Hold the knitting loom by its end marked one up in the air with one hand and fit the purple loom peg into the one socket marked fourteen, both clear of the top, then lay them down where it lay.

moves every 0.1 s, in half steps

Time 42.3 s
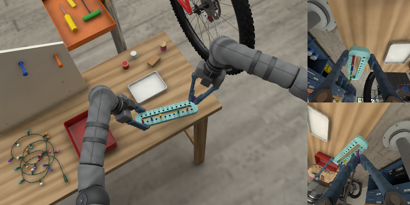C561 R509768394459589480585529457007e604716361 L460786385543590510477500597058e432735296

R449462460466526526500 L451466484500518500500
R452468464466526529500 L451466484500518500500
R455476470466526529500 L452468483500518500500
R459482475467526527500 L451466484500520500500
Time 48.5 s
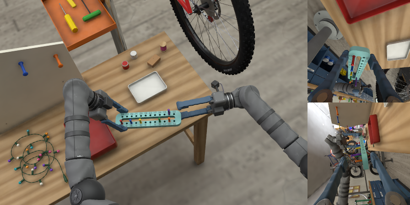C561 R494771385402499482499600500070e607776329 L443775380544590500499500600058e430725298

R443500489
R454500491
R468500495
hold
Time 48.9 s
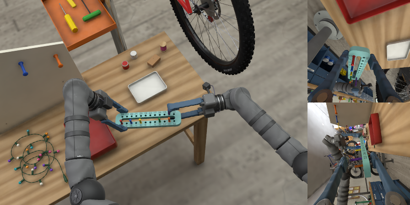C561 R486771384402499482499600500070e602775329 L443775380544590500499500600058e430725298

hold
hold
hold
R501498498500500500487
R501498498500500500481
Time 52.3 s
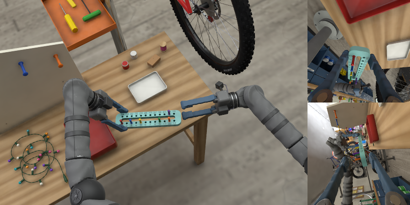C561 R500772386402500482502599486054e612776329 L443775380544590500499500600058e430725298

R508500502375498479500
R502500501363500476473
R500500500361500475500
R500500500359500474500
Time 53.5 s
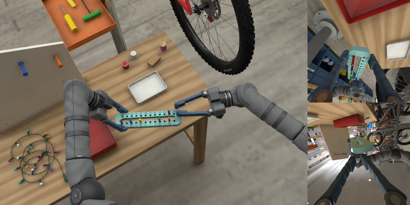C561 R492767385402500482518500402016e616768337 L443775380544590500499500600058e430725298

R442496491
R460498492
R477500496
hold
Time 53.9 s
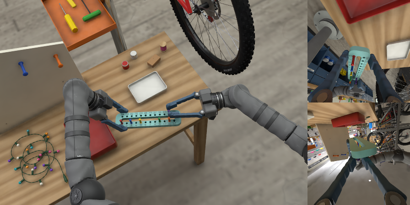C561 R485767383402500482518500402016e610768338 L443775380544590500499500600058e430725298

hold
R498500499500500500484
hold
hold
hold
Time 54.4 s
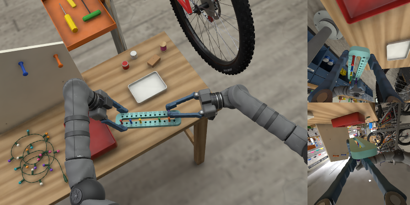C561 R485767383402500482518500402008e610768338 L443775380544590500500500600058e430725298

hold
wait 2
R500498500
R500496500
hold
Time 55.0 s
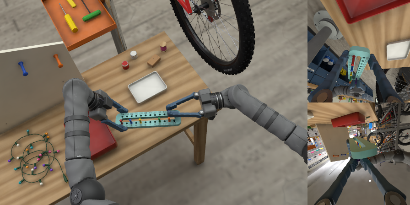C561 R485766383402500482518500402007e610768338 L443775380544590500500500600058e430725298

hold
hold
R502500501500500500510
R502500501500500500509
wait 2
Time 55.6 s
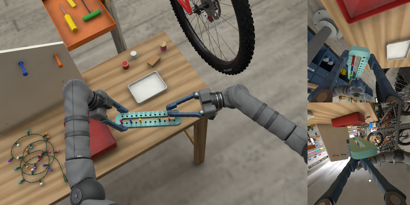C561 R485766384402500482518500402012e610768338 L443775380544590500499500600058e430725298

hold
hold
hold
R515498502
R535496505
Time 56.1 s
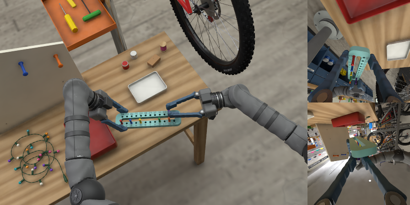C561 R486766384402500482518500402016e610768338 L443775380544590500499500600058e430725298

R559486503 L516508505501494498500
R578474495500500500540 L533518511500484500500
R578456479499500502540 L560534520500472500500
R568440461499500502540 L581546528500464500500
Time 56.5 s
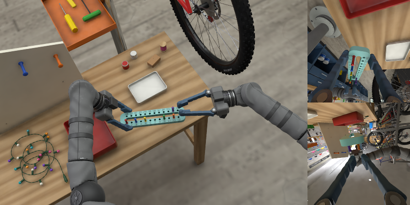C561 R497762383402500483517500402017e621768337 L449778382543590504490500600058e430727297

R547438453499498502540 L597556533501458498500
R530448458500498500535 L603558534501454498500e510556487
R518468471 L603564534502452497500
L597570533502452497500
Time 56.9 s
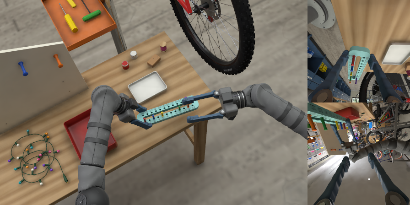C561 R502754376402500482518500402056e631767337 L465788387541590514466500594058e431735295

L577588528501454498500
R499498497 L550604518501460498500
L527596509501470498500
L511570504
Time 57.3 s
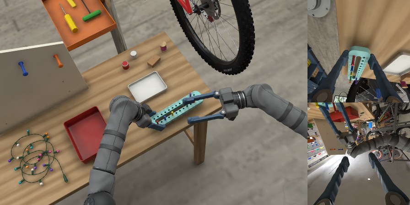C561 R502754376402500482518500402060e631767337 L473803390537590523447501585058e434744294

L503542502
L499524502
L498514499
hold
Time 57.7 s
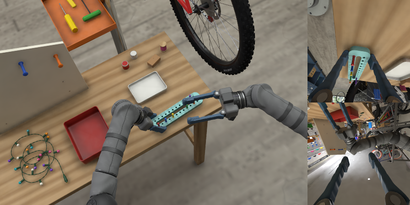C561 R502753376402500482518500402060e631767337 L473807390537590524445500584058e435747293

hold
L500502500500500500523
hold
hold
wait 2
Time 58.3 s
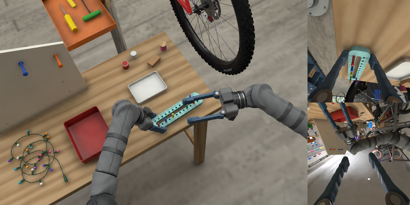C561 R502753376402500482518500402060e631767337 L473807390537590524445500584074e435747293

hold
L500498500
L500480500
L500458500
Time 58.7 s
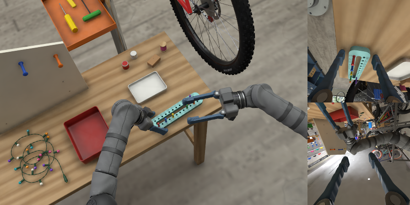C561 R502753376402500482518500402060e631767337 L473806390537590524445500584082e435747293

L499424495502502501500
L496400484501508503500
L490396462501518505500
L483404439501530510500
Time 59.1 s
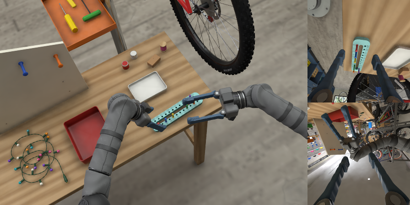C561 R502753376402500482518500402060e631767337 L473791387536590523450498586082e431741292

L479418419503540511500
L475426410502544513500
L479438419501540510500
L483454436499532509500
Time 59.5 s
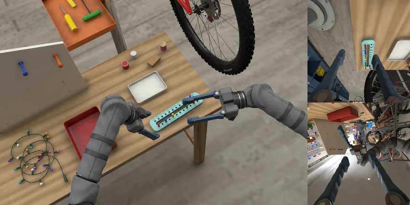C561 R502753376402500482518500402060e631767337 L469780374534592517469494595082e423734285

L490474459500520504500
L495486478
hold
hold
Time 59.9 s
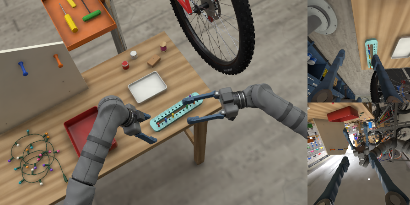C561 R502753376402500482518500402060e631767337 L468777371534593515476493597082e421732282

hold
hold
hold
hold
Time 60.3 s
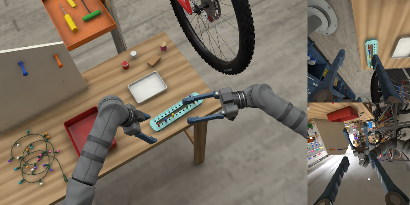C561 R502753376402500482518500402060e631767337 L468777371534593515476493597082e421732282

hold
hold
hold
hold
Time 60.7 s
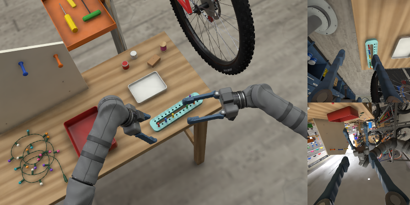C561 R502753376402500482518500402060e631767337 L468777371534593515476493597082e421732282

done
